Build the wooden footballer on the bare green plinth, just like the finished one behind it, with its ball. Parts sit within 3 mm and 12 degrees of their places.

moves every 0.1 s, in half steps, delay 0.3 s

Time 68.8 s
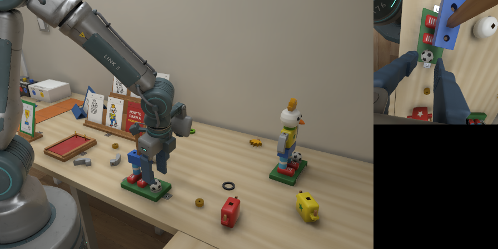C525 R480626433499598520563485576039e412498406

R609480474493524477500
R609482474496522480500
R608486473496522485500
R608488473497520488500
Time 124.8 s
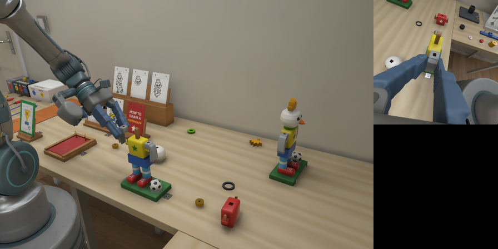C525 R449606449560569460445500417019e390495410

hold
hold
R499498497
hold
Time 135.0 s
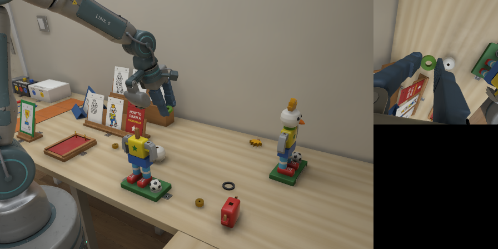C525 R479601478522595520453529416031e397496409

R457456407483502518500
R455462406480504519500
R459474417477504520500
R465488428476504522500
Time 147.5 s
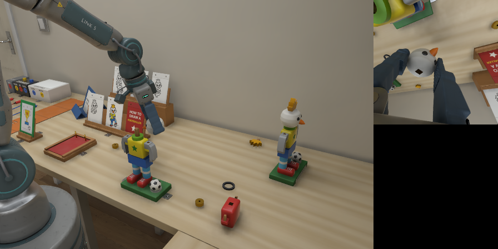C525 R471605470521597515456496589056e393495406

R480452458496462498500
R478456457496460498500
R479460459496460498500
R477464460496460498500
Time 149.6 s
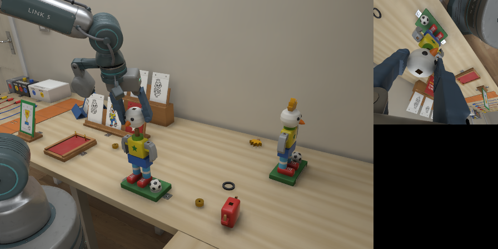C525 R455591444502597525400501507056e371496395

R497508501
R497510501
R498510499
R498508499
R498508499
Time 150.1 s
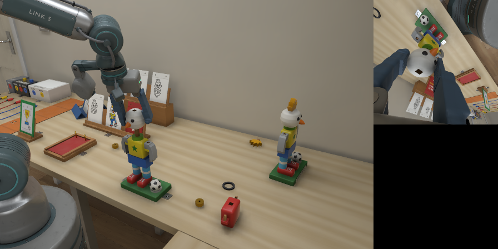C525 R455593445502597525400501507056e372496395

R498508499
R498508499
R498508499
R498510499
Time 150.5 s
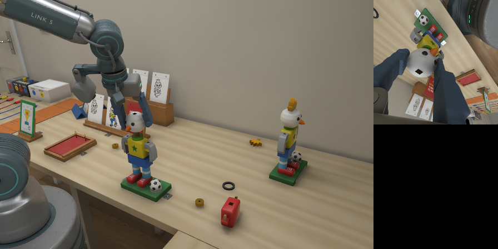C525 R455595445502597525400501507056e373496395

R498510499
R498510499
R498508499
R498508499
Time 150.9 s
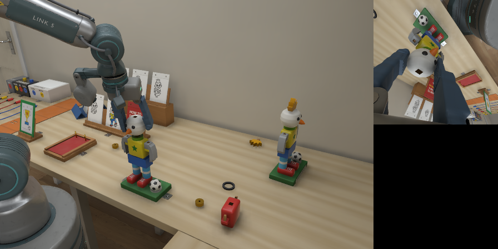C525 R455598445502597525400501507056e374496396

hold
hold
R498500499500502500510
R498500499500502500508
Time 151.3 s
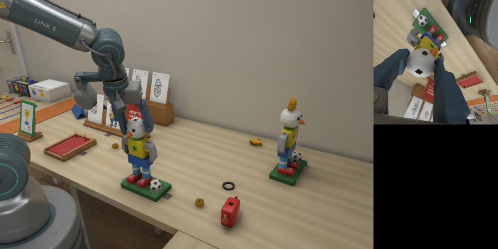C525 R455600445502597525400501507056e375496396

hold
hold
hold
hold
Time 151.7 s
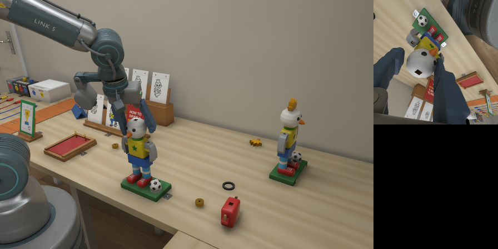C525 R455600445503597525400501507064e375496396

R496498498
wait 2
R496492498
R495468491
R497442488
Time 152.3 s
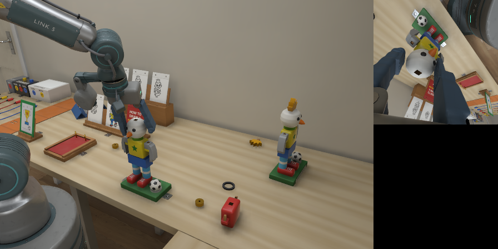C525 R455600444503597525400501507064e375496396

R506432492
R522440504499500497500
R552460522496506494500
R574478539493514488504
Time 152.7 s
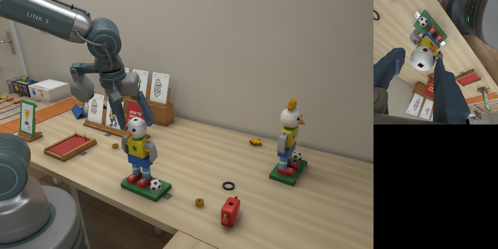C525 R455590443503597525400501508064e370497395

R589498550492518485500
R594512555492518483508
R595522556494518484500
R595528556498518486500
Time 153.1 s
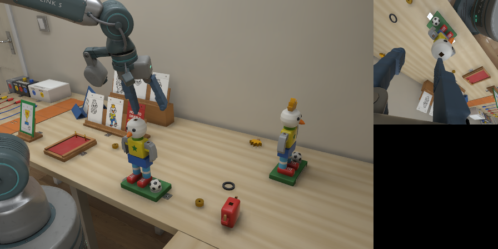C525 R469585450512597519402509515067e380495398

R594532555501516487500
R591536556505514489500
R592538554508514493500
R592540554510514493500
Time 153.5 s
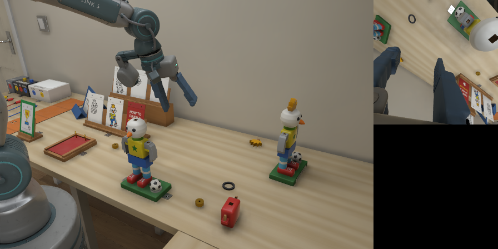C525 R490591462523596514406518527072e399496408

R590542553511512494500
R587544554515512496500
R588544552519512498500
R588546552522512501500
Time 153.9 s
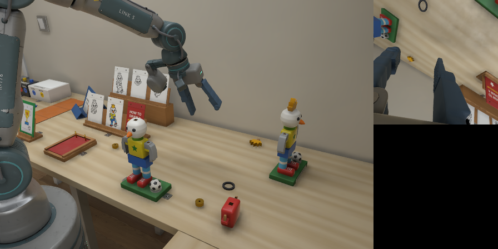C525 R510600473528595517409520537072e417501418

R588548552524510505500
R586550551526510506500
R586550551530510507500
R582550551532510508500
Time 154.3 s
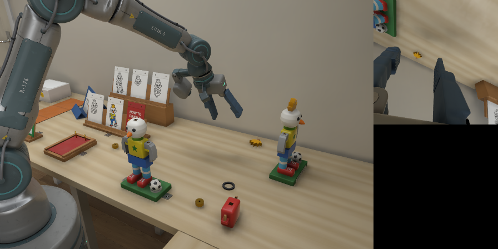C525 R529610485528592528413512547072e435510427

R576548544529508509500
R565544537523506507500
R551540528514504502500
R537536520
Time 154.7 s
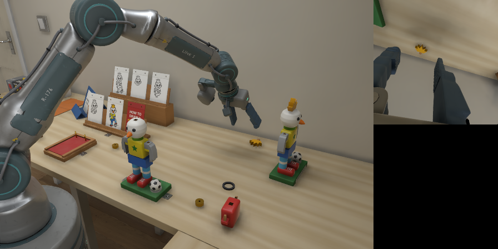C525 R546621496524587544416496554072e452524432

R519520511
R505506503
hold
hold
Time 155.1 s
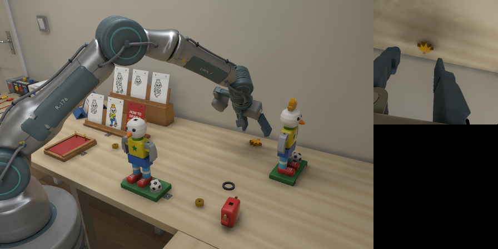C525 R555629501523584548417491555072e461534434

R498496499
R498488499e505498503
R498472499e505482503
R499454497e504468500
R499444497e503462499
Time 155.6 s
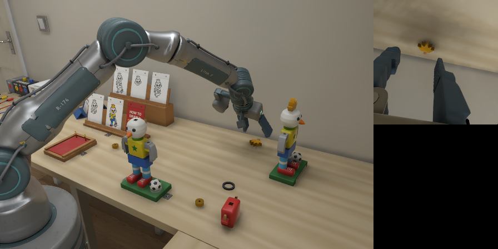C525 R555629501523584549417491555072e460533434

R498452499e504464502
R498454499e505464503
R498456499e505464503
R498456499e506464501
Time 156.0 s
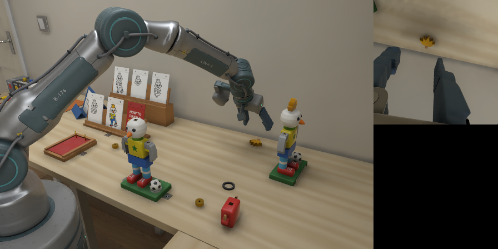C525 R555619500524584549417492555072e460524434

R498464499e507468503
R498476499e509478504
hold
hold
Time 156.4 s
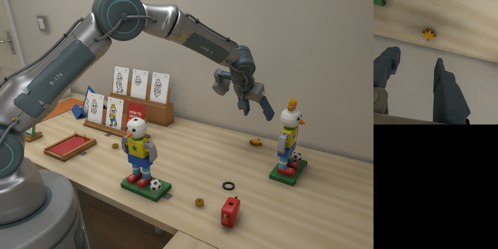C525 R555611501523584549417492555072e460515434

hold
hold
hold
R495520491
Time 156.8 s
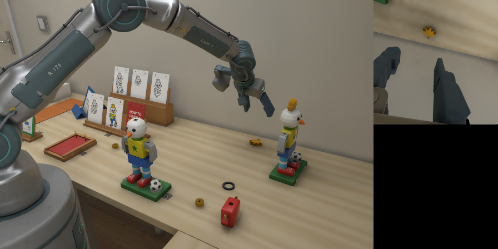C525 R555609501523584549417491555072e461514434

R493544486
R492566485
R494572489
R496572494499500502500
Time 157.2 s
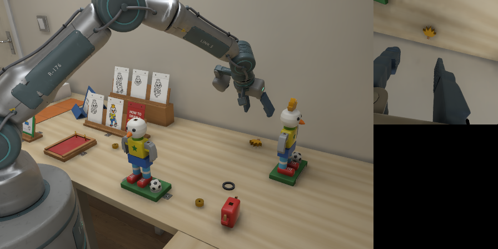C525 R554612500523584549417492555072e462515434

R501562503
R504548511
R503534512
R503516508
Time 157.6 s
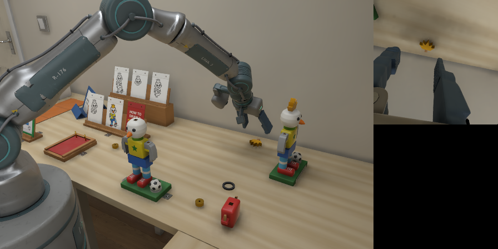C525 R554627498522585548417491555072e466522436

hold
hold
hold
hold
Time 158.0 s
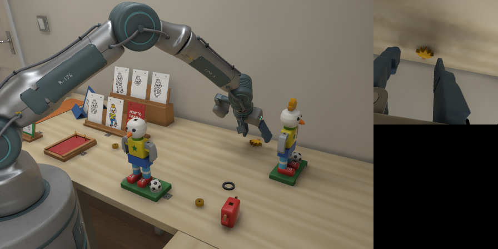C525 R555634501522585548417491555072e468526437

hold
R504512506500498500496
R509528513501498498493
R510536516
R508528515500500500491
R506520511
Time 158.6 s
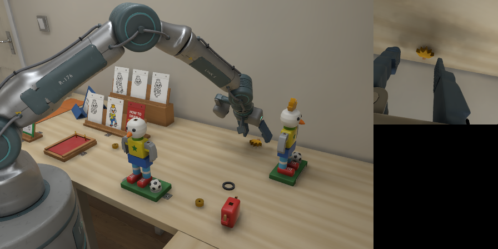C525 R556636501522585549416491554072e469529439

R506514507500500500493
R504506502
R504500497
hold
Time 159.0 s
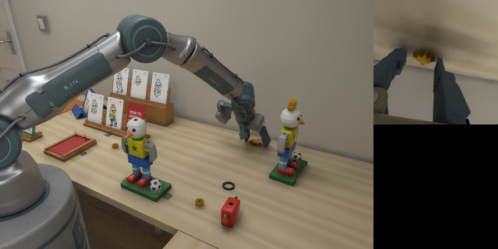C525 R558642505522585549416491554057e472534441

hold
R498498499503500499485
hold
R496498498500500500500
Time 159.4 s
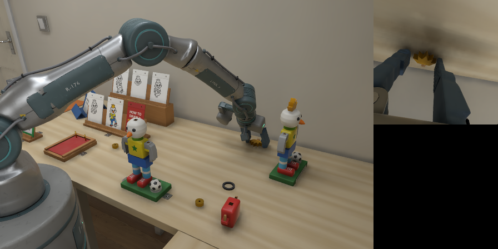C525 R558643505522585549416491554055e472535441

R496498498
hold
hold
R494468495496500500500
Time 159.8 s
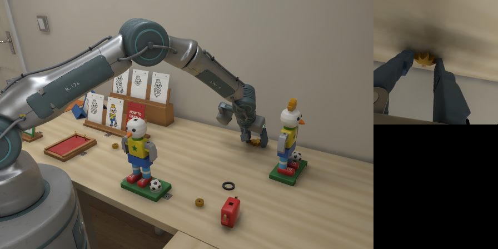C525 R558643505522584549416491554048e472535440

R485436491490502502500
R462416478483502503500
R439418465478502505500
R425422456477502507500
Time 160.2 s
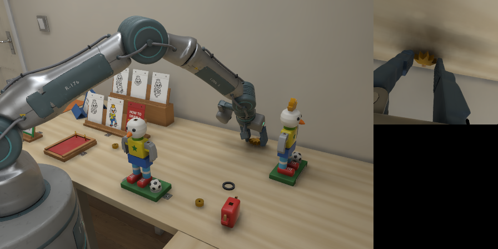C525 R556635503522587545417493555048e469530440

R419428451476502509500
R415436450477502511500
R411438450477500511500
R409440449476500513500
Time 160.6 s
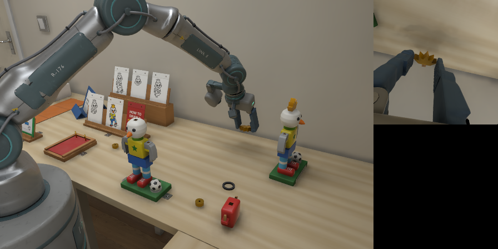C525 R543621496520593532418498557048e457512438

R410440447476502513500
R408442446475502515500
R405442447474500519500
R405442447471500520500
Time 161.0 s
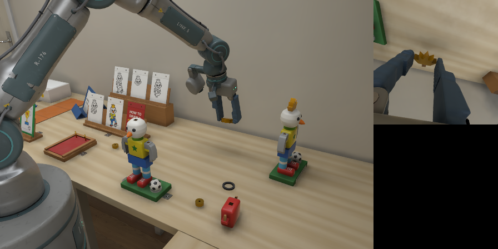C525 R524609485512598516419501558048e444498434

R406444445470500521500
R405444444469500523500
R405444444470502526500
R405446447469502528500
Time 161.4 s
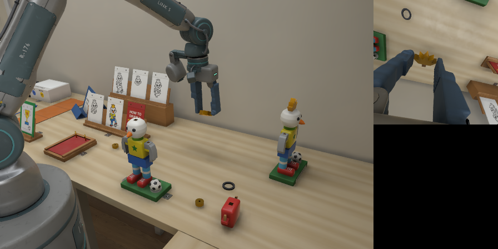C525 R505597474500600497419502558048e433490430

R407450448469502530500
R413454451467500529500
R418456453467500529500
R424460456469502530500
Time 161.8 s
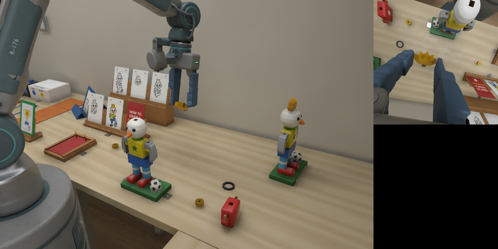C525 R486586463483596476419500559048e426486428

R426464459469502530500
R432472462469502530500
R439480465470502530500
R449490472471502529500
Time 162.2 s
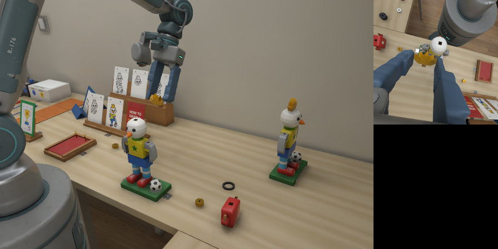C525 R470578454465583456420498560048e424486429

R460500477472500527500
R473510483476500522500
R485516491481502518500
R492522494488502512500
